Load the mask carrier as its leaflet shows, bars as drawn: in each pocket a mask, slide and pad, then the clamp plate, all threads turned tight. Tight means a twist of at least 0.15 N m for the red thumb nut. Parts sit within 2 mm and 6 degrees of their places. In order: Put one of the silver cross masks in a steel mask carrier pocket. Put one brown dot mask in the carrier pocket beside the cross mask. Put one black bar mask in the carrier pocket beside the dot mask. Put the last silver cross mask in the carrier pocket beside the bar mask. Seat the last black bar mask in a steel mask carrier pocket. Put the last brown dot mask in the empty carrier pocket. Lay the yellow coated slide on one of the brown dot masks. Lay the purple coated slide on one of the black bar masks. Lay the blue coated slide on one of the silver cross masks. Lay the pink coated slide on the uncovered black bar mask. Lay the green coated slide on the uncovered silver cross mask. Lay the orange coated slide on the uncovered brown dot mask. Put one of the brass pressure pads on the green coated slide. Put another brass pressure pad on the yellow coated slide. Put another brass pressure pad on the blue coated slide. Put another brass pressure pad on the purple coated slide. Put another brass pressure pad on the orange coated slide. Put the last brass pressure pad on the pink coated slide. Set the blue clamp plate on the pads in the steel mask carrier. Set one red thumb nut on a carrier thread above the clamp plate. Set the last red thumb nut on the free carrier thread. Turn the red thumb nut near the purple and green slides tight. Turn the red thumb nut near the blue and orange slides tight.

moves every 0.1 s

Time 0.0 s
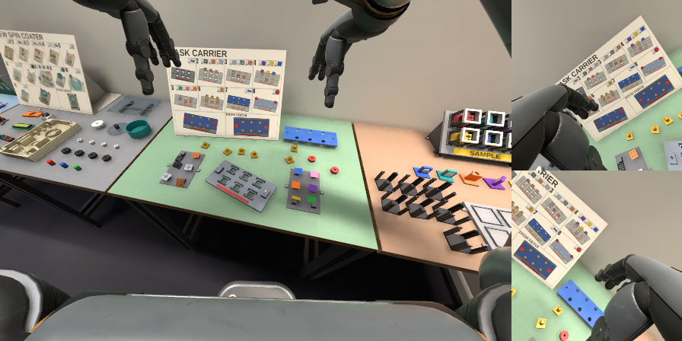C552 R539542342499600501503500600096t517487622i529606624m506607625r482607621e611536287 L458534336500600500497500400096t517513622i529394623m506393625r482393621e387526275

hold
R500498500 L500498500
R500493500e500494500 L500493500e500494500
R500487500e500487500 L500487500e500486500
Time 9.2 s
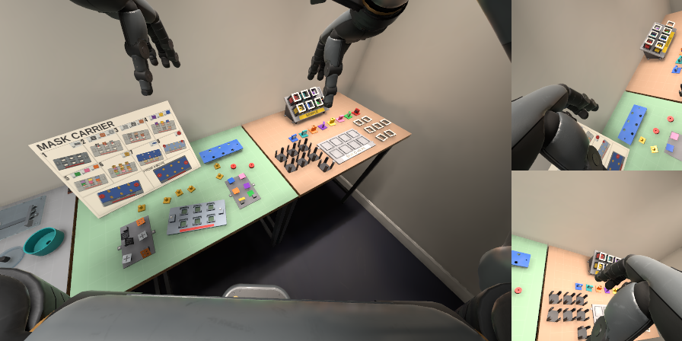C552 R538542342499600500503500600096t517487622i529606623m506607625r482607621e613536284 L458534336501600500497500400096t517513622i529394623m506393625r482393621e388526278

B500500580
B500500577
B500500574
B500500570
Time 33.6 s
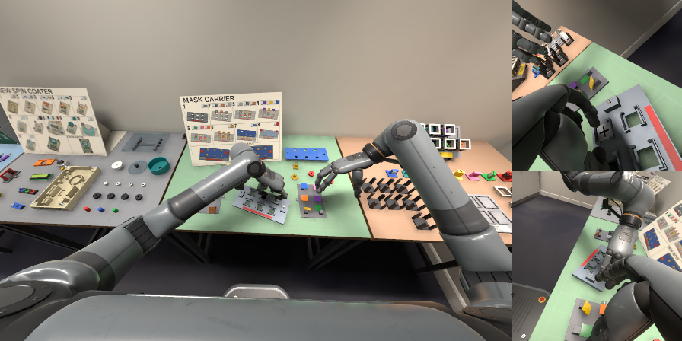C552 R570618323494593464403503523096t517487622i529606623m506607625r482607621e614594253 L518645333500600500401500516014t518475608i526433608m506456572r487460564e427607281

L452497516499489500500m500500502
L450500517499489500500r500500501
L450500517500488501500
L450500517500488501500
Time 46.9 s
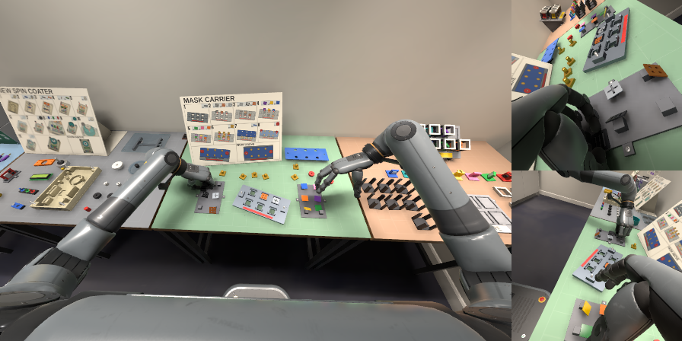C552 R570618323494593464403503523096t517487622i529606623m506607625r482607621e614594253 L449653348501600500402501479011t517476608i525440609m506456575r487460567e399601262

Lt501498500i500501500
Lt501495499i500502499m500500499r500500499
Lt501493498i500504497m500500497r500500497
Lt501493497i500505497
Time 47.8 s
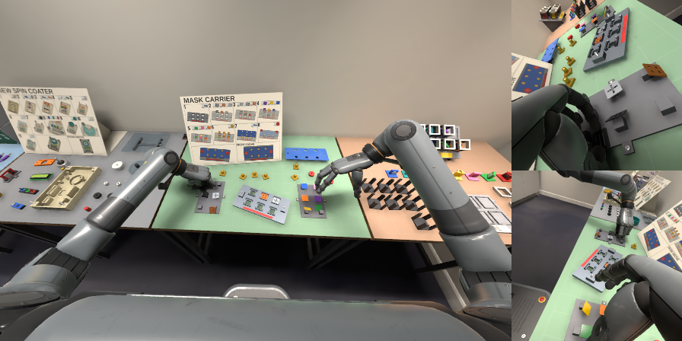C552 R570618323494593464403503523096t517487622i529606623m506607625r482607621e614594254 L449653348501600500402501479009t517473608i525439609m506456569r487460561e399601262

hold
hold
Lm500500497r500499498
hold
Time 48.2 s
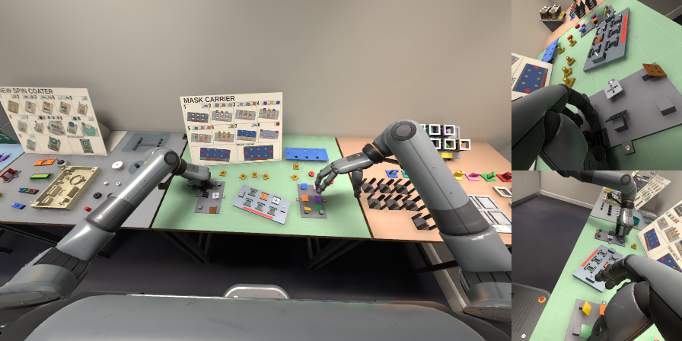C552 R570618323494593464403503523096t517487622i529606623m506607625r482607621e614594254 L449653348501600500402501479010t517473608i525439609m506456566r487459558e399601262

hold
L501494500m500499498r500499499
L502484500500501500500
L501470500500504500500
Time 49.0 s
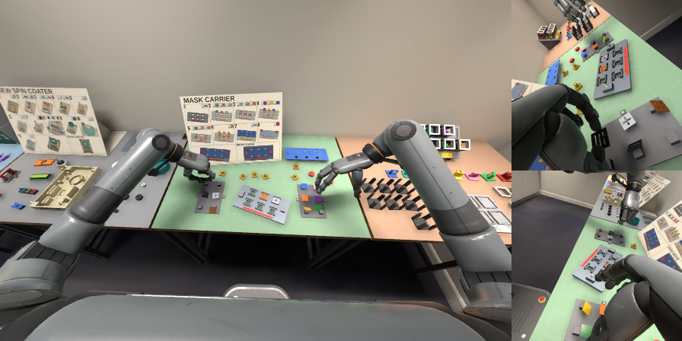C552 R570618323494593464403503523096t517487622i529606623m506607625r482607621e614594253 L453633345500600500401500489010t517473608i525438609m506455563r487458557e396596264

L547494493499507500500
L554500495500508500500
L555501497500508500500
L554503497500507500500
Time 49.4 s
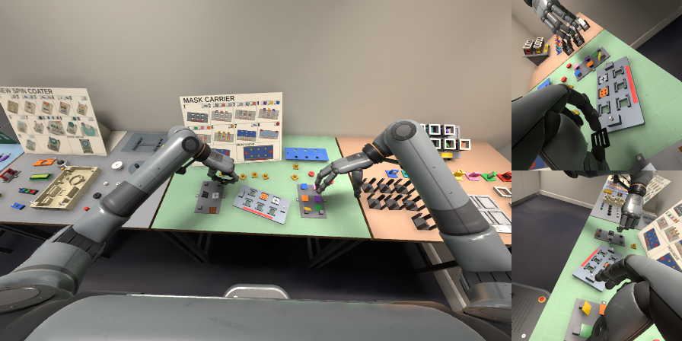C552 R570618323494593464403503523096t517487622i529606623m506607625r482607621e614594253 L477632342500600499400500502010t517473608i525438609m506455563r487458557e403598272

L552506497500507499500
L549513497500507499500t501496498r500499499
L543521498500507500500
L531527498501506500500
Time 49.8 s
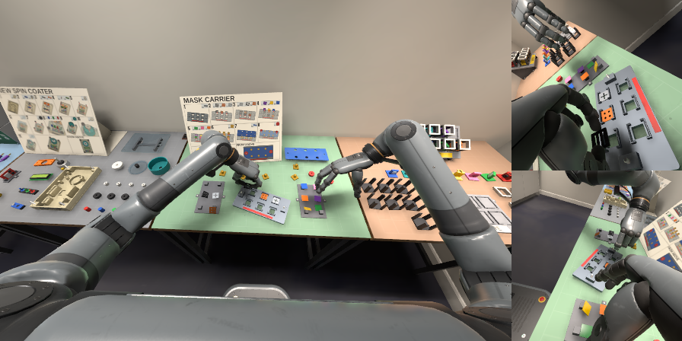C552 R570618323494593464403503523096t517487622i529606623m506607625r482607621e614594253 L498639341500600499401500513010t517473608i525438609m506455563r486457556e415601281

L518529499501505499500i499508496
L507523499500503499500
L501516499500501500500
L500508499
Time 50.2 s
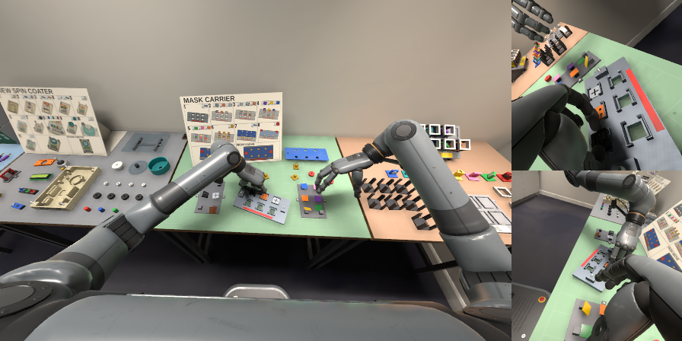C552 R570618323494593464403503523096t517487622i529606623m506607625r482607621e614594253 L501649341500600499401500516010t517473608i525438609m506455563r486457556e420603282

L500502500
hold
hold
L499500501499505500500
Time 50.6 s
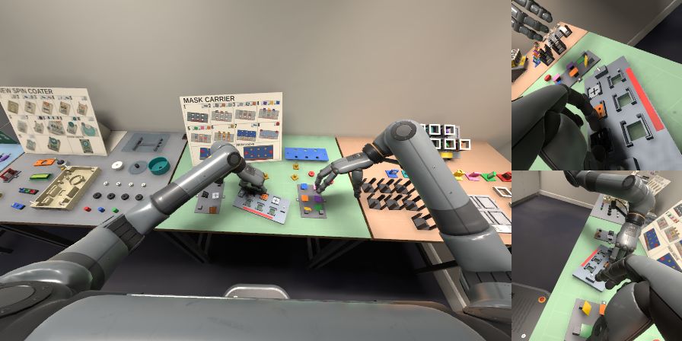C552 R570618323494593464403503523096t517487622i529606623m506607625r482607621e614594253 L501649341500600499401500517010t517473608i525438609m506455563r486457556e420604281

L499500502497509500500
L500502502498506501500
L500504500
L500504499
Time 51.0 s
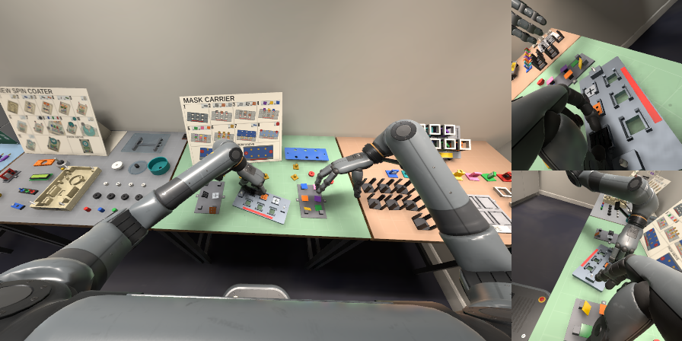C552 R570618323494593464403503523096t517487622i529606623m506607625r482607621e614594253 L501650341499600497403500524010t517473608i525438609m506455563r486457556e422602284

L499503499
hold
L500502500
hold
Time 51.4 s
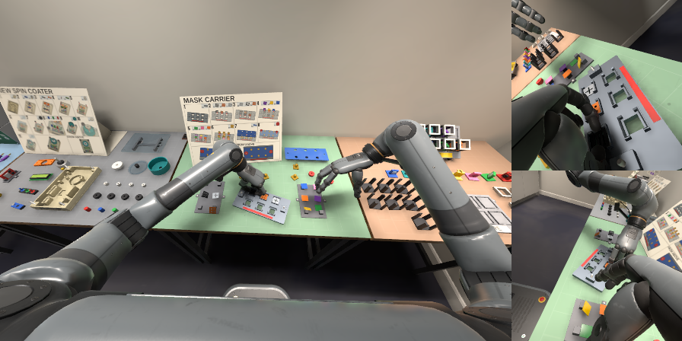C552 R570618323494593464403503523096t517487622i529606623m506607625r482607621e614594253 L501650341499600497403500524010t517473608i525438609m506455563r486457556e422602284

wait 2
Lt500498499i500504498
L500500500t501500500i500501500
Lt500501500i500499500
Lt500502500i500498500
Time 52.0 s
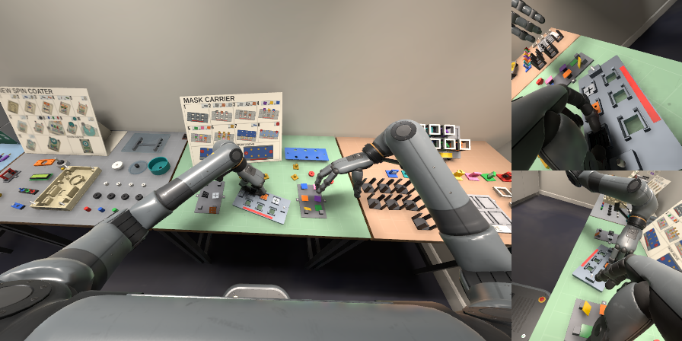C552 R570618323494593464403503523096t517487622i529606623m506607625r482607621e614594253 L501650341499600497403500524010t518473608i525438610m506455563r486457556e422602284

Lt499503500i500497500
Lt500504500i501496500
Lt500502500i500495500m500501505r500502504
Lt500500499m500502507r500501505
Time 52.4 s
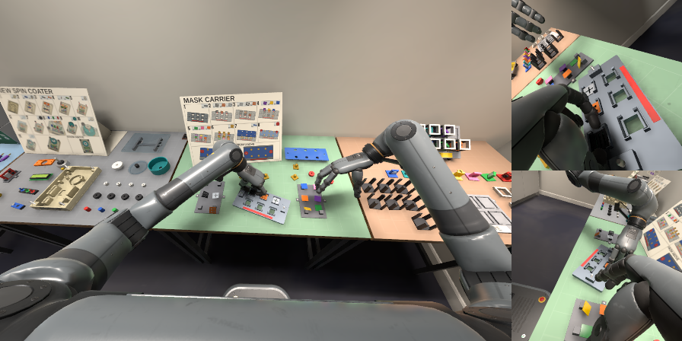C552 R570618323494593464403503523096t517487622i529606623m506607625r482607621e614594253 L501651341499600497403500524016t517477608i526434609m506456564r486457557e422602284

L500498500m500501509r500501505
L500494500501499500500r500501506
L499489499502495501500t500499500m500499504r500501505
L495485498505488503500m500499502r500501504
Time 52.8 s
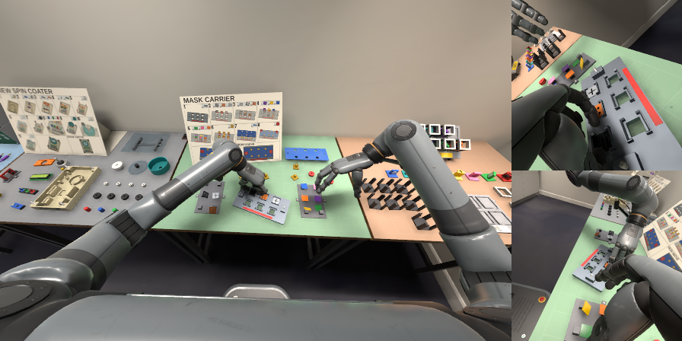C552 R570618323494593464403503523096t517487622i529606623m506607625r482607621e614594253 L501648341498600498402499521016t517476608i526432609m506457573r487459564e421602283

L489483498508481505500m500500502
L483486497510475506500m500500501r500500501e481508475
L478490497511472507500r500500501e483510471
L475494497512472508500
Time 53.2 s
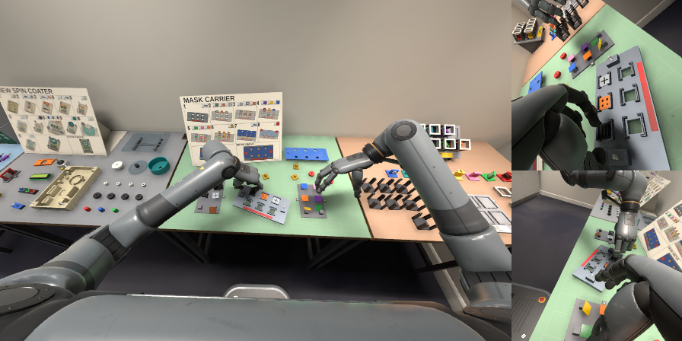C552 R570618323494593464403503523096t517487622i529606623m506607625r482607621e614594254 L493642341488599510402489485015t517476608i526432609m506456575r487459566e413605274

L474498497512472508500
L474500497512471507500
L474501497512471508500
L473502498511472508500
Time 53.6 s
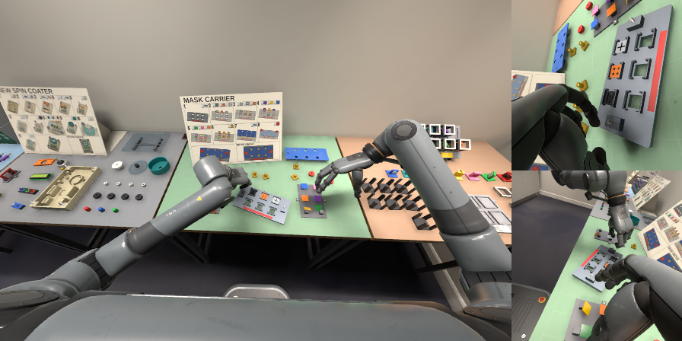C552 R570618323494593464403503523096t517487622i529606623m506607625r482607621e614594253 L481641340471594518420486442015t517476608i526432609m506456575r487459567e410609261

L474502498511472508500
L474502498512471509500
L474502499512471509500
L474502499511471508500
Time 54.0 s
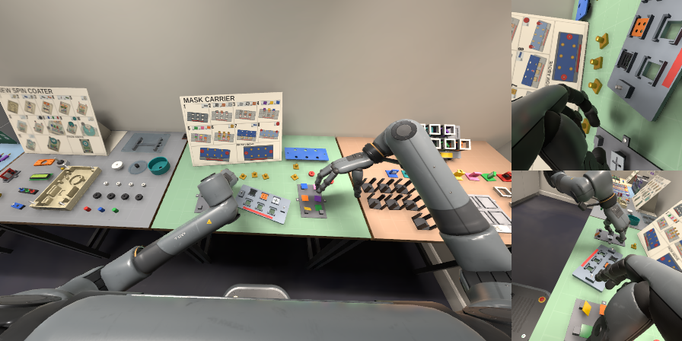C552 R570618323494593464403503523096t517487622i529606623m506607625r482607621e614594253 L469641339452586517454492412015t517476608i526432609m506456575r487459567e413613254

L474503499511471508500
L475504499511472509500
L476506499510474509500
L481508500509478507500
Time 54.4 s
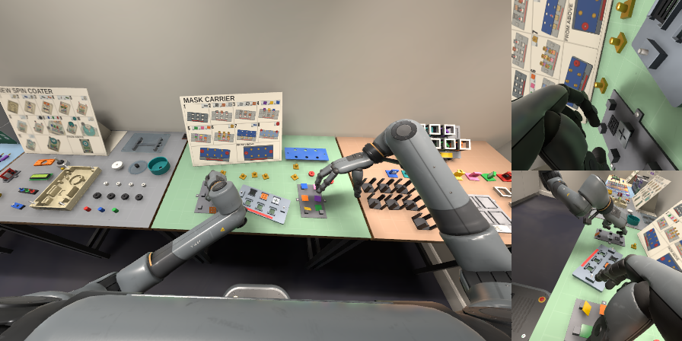C552 R570618323494593464403503523096t517487622i529606623m506607625r482607621e614594253 L457642339438578507494505400015t517476608i526432609m506456575r487459567e419617252

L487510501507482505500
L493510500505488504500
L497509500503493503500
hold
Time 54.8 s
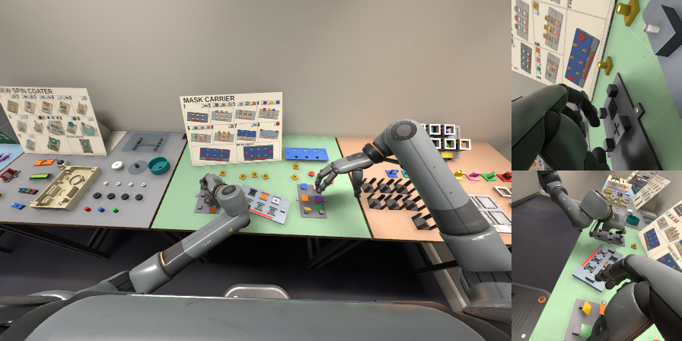C552 R570618323494593464403503523096t517487622i529606623m506607625r482607621e614594253 L453646339432574501514514402015t517476608i526432609m506456575r487459567e424618253

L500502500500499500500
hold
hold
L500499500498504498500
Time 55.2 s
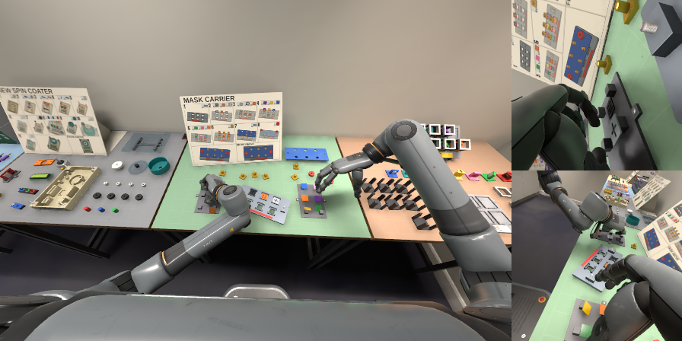C552 R570618323494593464403503523096t517487622i529606623m506607625r482607621e614594253 L453647339432574500515514402015t517476608i526432609m506456575r487459567e425619253

L501498500496509496500
L500498501494515494500e480493494
L500498503492520492500
L501499503490525490500
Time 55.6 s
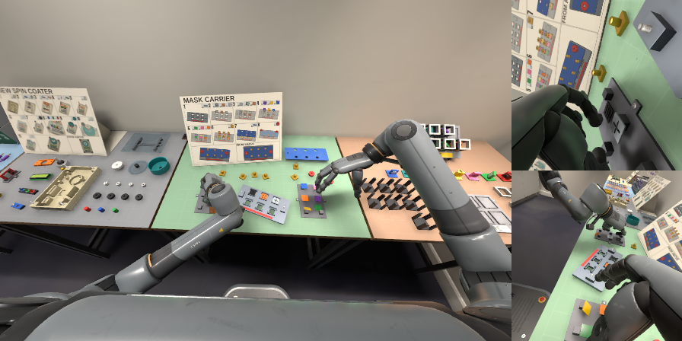C552 R570618323494593464403503523096t517487622i529606623m506607625r482607621e614594253 L454646339438578506498506400015t517476608i526432609m506456575r487459567e417616250

L501499503490527489500
L501498504490528489500
L501498505489528489500
L501499505489528488500e468474505
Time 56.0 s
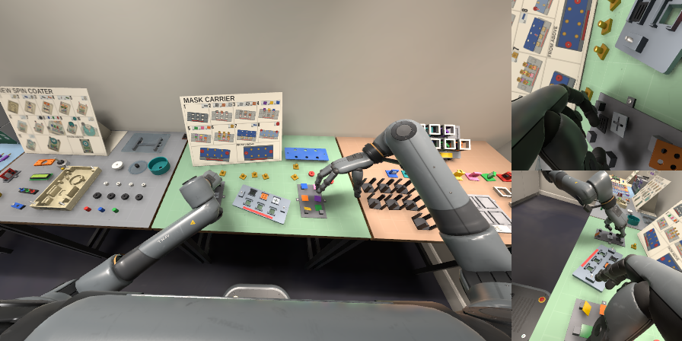C552 R570618323494593464403503523096t517487622i529606623m506607625r482607621e614594254 L455646341456588515458494409015t517476608i526432609m506456575r487459567e404609248

L501499505489529488500e469471510
L501500506489529488500
L501501506489528488500
L500502506489527489500
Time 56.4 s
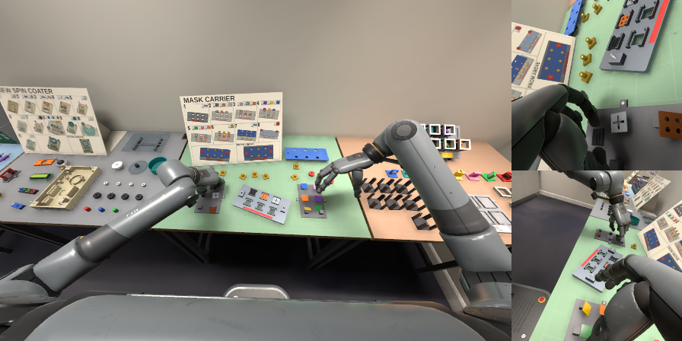C552 R570618323494593464403503523096t517487622i529606623m506607625r482607621e614594253 L457647343481597513419492442015t517476608i526432609m506456575r487459567e392596254

L499503505489525489500
L499503504491522490500
L499502503493518492500
L499503502495512495500
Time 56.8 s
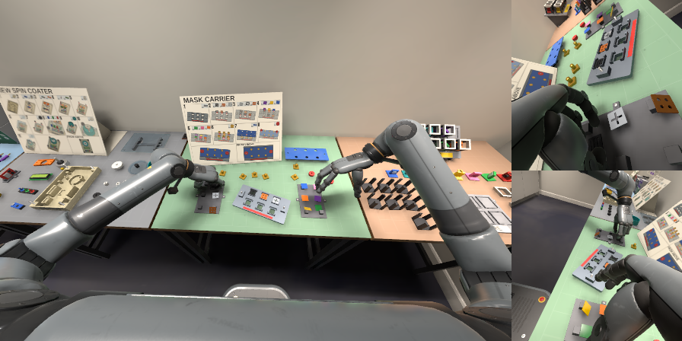C552 R570618323494593464403503523096t517487622i529606623m506607625r482607621e614594253 L457648344498600503404499473015t517476608i526432609m506456575r487459567e390589263

L500504501497506497500
L500503500498503499500
hold
hold
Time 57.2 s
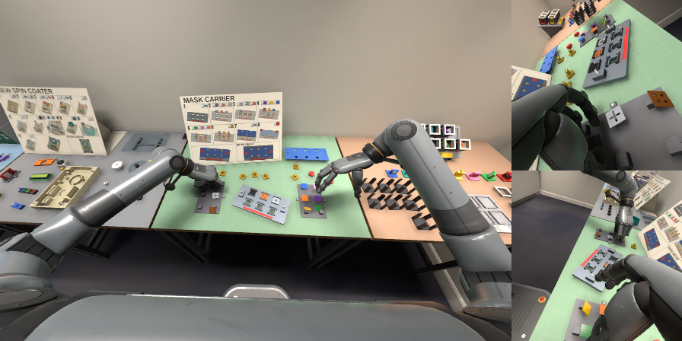C552 R570618323494593464403503523096t517487622i529606623m506607625r482607621e614594253 L457649345501600500402501480015t517476608i526432609m506456575r487459567e391589265

hold
hold
L501503500500502500500
L502507500499503500500
L502508500499502500500
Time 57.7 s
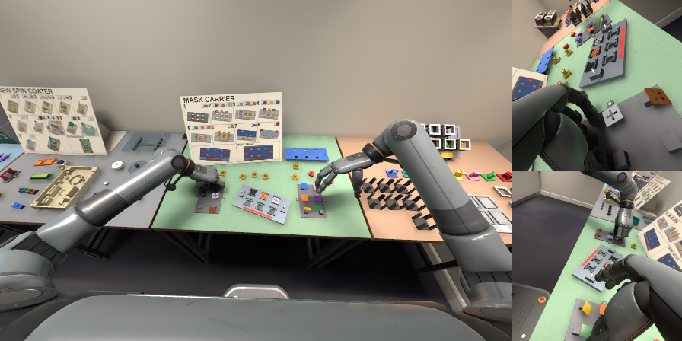C552 R570618323494593464403503523096t517487622i529606623m506607625r482607621e614594254 L458650345500600500402500482015t517476608i526432609m506456575r487459567e392590266

L501507501500501500500t500497500i500503500
L500505501t500495500i499506500
L500503500
Li499506500
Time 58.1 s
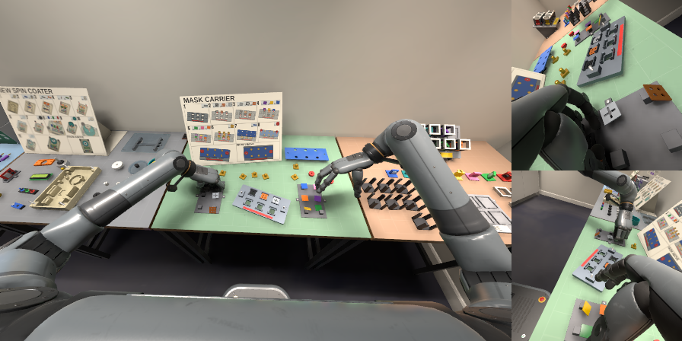C552 R570618323494593464403503523096t517487622i529606623m506607625r482607621e614594254 L458653345501600500402501483008t517471608i525437609m506456575r487459567e393591266

Li499505500
Lt500499500i499505500
Lt500498500i499505500
Lt500497500i500505500
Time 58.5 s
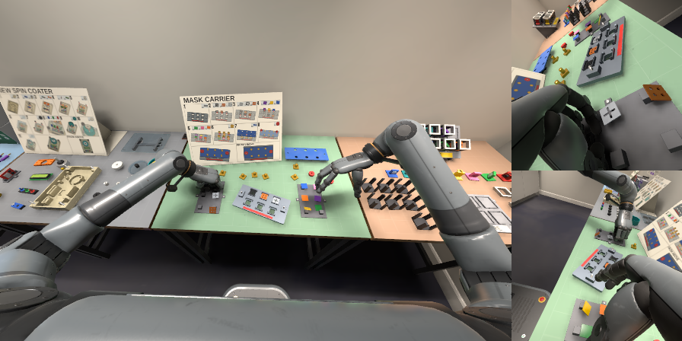C552 R570618323494593464403503523096t517487622i529606623m506607625r482607621e614594253 L458653345501600500402500483004t517470608i525443609m506456575r487459567e393591266

Lt500496500i500505500
Lt500496500i500505500
Lt500496500
Lt500496500
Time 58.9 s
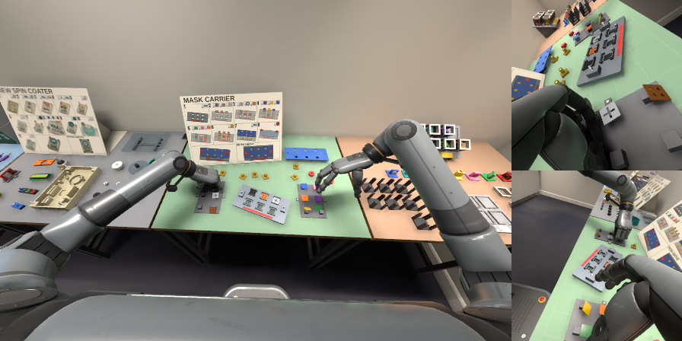C552 R570618323494593464403503523096t517487622i529606623m506607625r482607621e614594254 L458653345500600500402500483000t517465607i524449609m506456575r487459567e393591266

Lt500496500i500501500
Lt500496500
Lt500496500
L500501500t500499500
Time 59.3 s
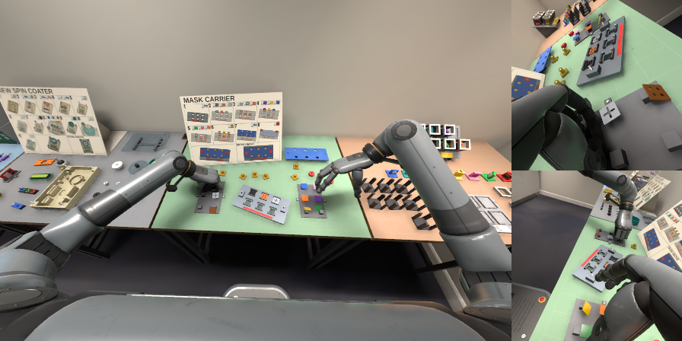C552 R570618323494593464403503523096t517487622i529606623m506607625r482607621e614594254 L458653345500600500402500483000t517462607i524449609m506456575r487459567e393591266

Lt500499499i500502499
L500500500r500500499
L500497500t500504500i500495500
L501493499t500510501i501486501r500501500
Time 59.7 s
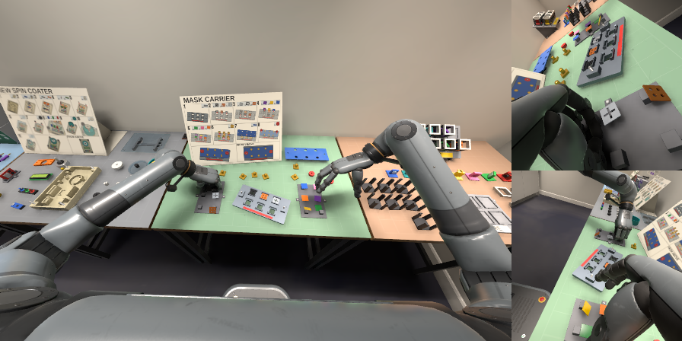C552 R570618323494593464403503523096t517487622i529606623m506607625r482607621e614594253 L458652345500600499402500483000t517462607i524449609m506456575r487459566e393591266

L503490497500498500500t500513500i501483500r500500501
L504489493500496500500t500511500
L507489489500494500500t500506500
L509491486500493500500i500498500
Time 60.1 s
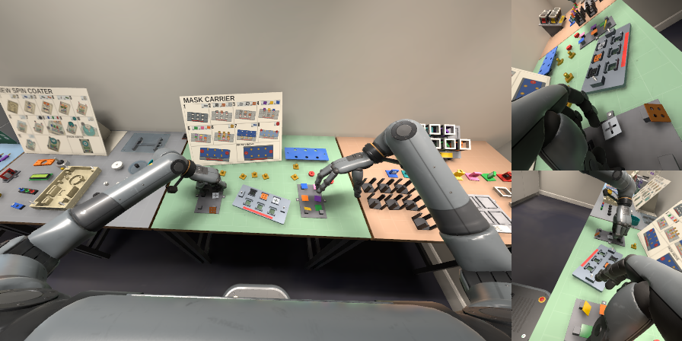C552 R570618323494593464403503523096t517487622i529606623m506607625r482607621e614594253 L461647341500600499403500476014t517475607i526432609m506456575r487460567e391589264

L507494488500494500500
L505497491500495500500
L503499495
L502501497
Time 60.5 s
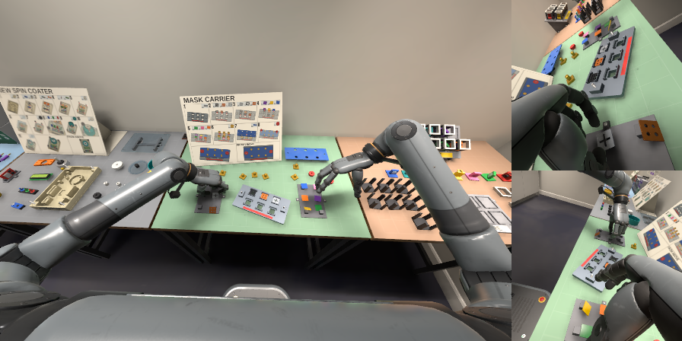C552 R570618323494593464403503523096t517487622i529606623m506607625r482607621e614594253 L462646338500600500405500470015t517476608i526432609m506456575r487460567e389589260

L501501499
hold
hold
hold
Le497494502
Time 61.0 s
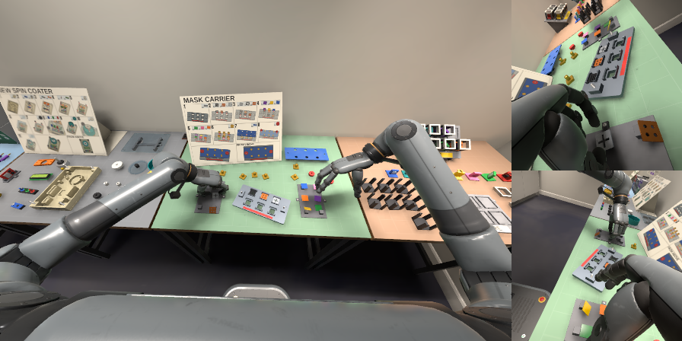C552 R570618323494593464403503523096t517487622i529606623m506607625r482607621e614594253 L463646337500600500405500470015t517476608i526432609m506456575r487460567e389589260

Le492483507
Le490475511
L500500500e491475511
Le494482507
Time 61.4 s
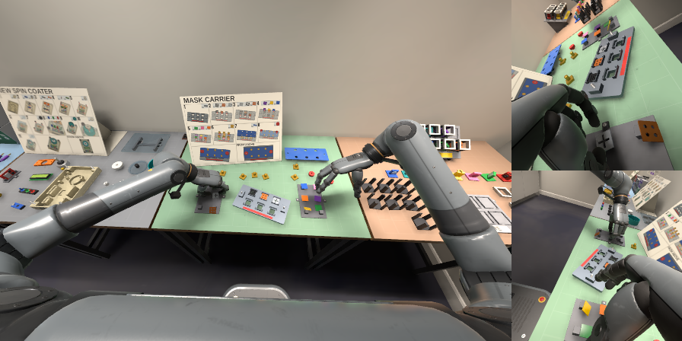C552 R570618323494593464403503523096t517487622i529606623m506607625r482607621e614594253 L463647337500600500405500470015t517476608i526432609m506456575r487460567e386581264

hold
hold
hold
L500503500
L500506500500499499500
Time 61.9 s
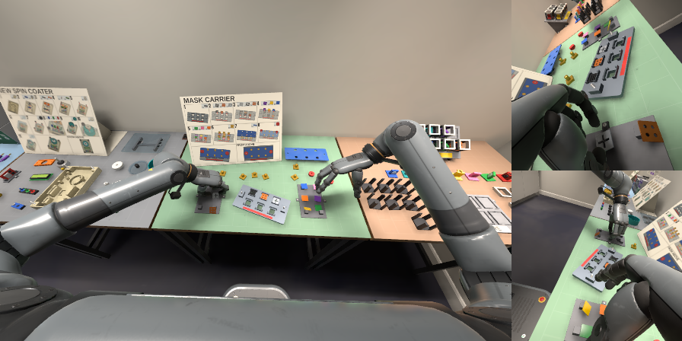C552 R570618323494593464403503523096t517487622i529606623m506607625r482607621e614594253 L463647337500600499405500470015t517476608i526432609m506456575r487460567e385579265

L500508500
L499507500501500500500t500497500i500502500
L499505500t500495500i499505500
L500503500
